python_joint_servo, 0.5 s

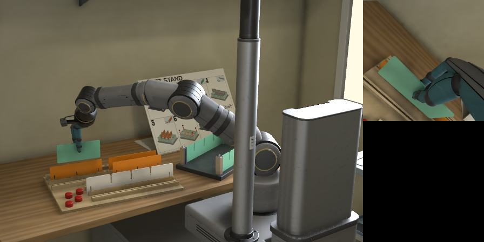R joints -62 47 -32 60 -6 52 54, 532 366 989, 0 1 -100, 99 -12 0, 0, tips 13 31 105, 18 41 105, 4 43 106. Torso joints 530. Base. Camera -1020 942 1597, 81 -50 -30, -53 -85 0
arm.servo_j([-1.083, 0.825, -0.560, 1.045, -0.107, 0.915, 0.942])
arm.gripper.move(0.000)
arm.move_thumb(0.013, 0.031, 0.105)
arm.move_index(0.018, 0.041, 0.105)
arm.move_middle(0.004, 0.043, 0.106)
torso.move(0.530)
base.move(0.000, 0.000, 0.000)

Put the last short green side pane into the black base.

arm.servo_j([-1.186, 0.659, -0.676, 1.325, -0.183, 0.913, 1.080])
arm.move_thumb(0.014, 0.043, 0.101)
arm.move_index(0.017, 0.034, 0.103)
arm.move_middle(0.004, 0.039, 0.104)
